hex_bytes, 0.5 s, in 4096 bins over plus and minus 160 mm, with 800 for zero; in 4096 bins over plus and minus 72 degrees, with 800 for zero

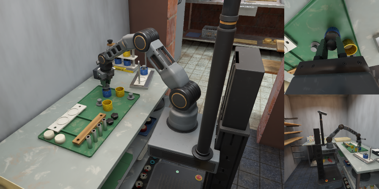R -249 672 1174, -16 98 14, 69 0 73, 27. Base. Camera 1575, -1 55 84, 100 2 0

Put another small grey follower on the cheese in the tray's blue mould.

7E9804821800800800BDD800800800
